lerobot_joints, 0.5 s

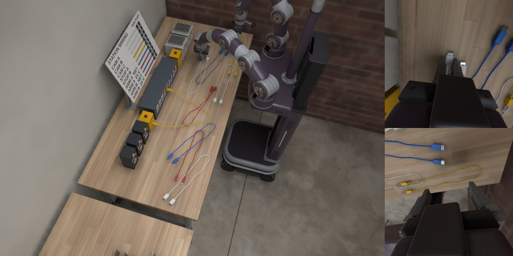R joints 22 4 15 132 0 29 -22, 299 -287 135, 0 0 -100, 0 -100 0, 94. L joints -34 64 4 64 27 40 -76, 497 -186 17, -1 -35 -94, -100 2 0, 17. Torso joints 709. Base. Camera 129 1292 1551, 15 -50 -85, -96 -29 0
{"right_j1.pos": 22.2, "right_j2.pos": 4.2, "right_j3.pos": 14.6, "right_j4.pos": 132.3, "right_j5.pos": 0.0, "right_j6.pos": 29.0, "right_j7.pos": -22.2, "right_grip.pos": 100, "left_j1.pos": -34.1, "left_j2.pos": 63.6, "left_j3.pos": 4.0, "left_j4.pos": 63.7, "left_j5.pos": 26.7, "left_j6.pos": 40.3, "left_j7.pos": -76.2, "left_grip.pos": 18, "t1.pos": 708.5, "forward.pos": 0.0, "left.pos": 0.0, "turn_left.pos": 0.0}

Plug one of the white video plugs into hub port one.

{"right_j1.pos": 22.2, "right_j2.pos": 4.1, "right_j3.pos": 14.6, "right_j4.pos": 132.3, "right_j5.pos": 0.0, "right_j6.pos": 29.0, "right_j7.pos": -22.2, "right_grip.pos": 100, "left_j1.pos": -34.2, "left_j2.pos": 62.0, "left_j3.pos": 3.7, "left_j4.pos": 64.5, "left_j5.pos": 25.9, "left_j6.pos": 41.3, "left_j7.pos": -74.7, "left_grip.pos": 0, "t1.pos": 708.6, "forward.pos": 0.0, "left.pos": 0.0, "turn_left.pos": 0.0}
